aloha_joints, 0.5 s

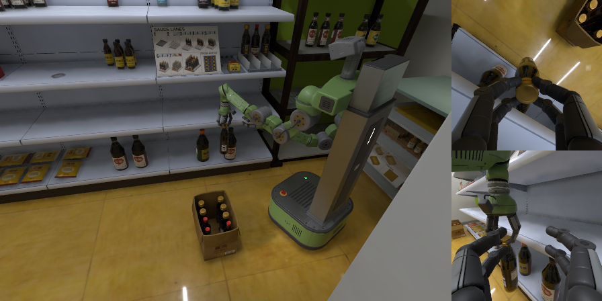R joints -51 -14 34 91 107 46 -47, 541 150 671, 96 29 0, 29 -96 0, 64, tips 19 -40 146, 18 40 147, -18 40 147, -18 -40 147. L joints 6 35 57 16 52 -137 -34, 643 262 606, 0 0 -100, -18 98 0, 15, tips 19 15 145, 18 -16 145, -18 -15 145, -18 16 145. Torso joints 315. Base. Camera -497 1189 1489, 61 -51 -60, -62 -78 3
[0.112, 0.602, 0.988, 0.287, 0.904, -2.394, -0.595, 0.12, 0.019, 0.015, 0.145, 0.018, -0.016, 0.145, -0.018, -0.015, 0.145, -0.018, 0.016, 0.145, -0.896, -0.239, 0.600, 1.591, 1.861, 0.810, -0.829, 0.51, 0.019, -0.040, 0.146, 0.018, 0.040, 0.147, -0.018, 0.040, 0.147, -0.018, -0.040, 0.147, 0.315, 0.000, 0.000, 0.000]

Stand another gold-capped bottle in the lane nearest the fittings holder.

[0.112, 0.602, 0.992, 0.288, 0.909, -2.400, -0.592, 0.00, 0.017, -0.015, 0.128, 0.021, 0.027, 0.114, -0.015, 0.027, 0.115, -0.015, -0.027, 0.116, -0.919, -0.002, 0.331, 1.322, 1.561, 0.595, -0.312, 0.51, 0.019, -0.040, 0.146, 0.018, 0.040, 0.147, -0.018, 0.040, 0.147, -0.018, -0.040, 0.147, 0.316, 0.000, 0.000, 0.000]
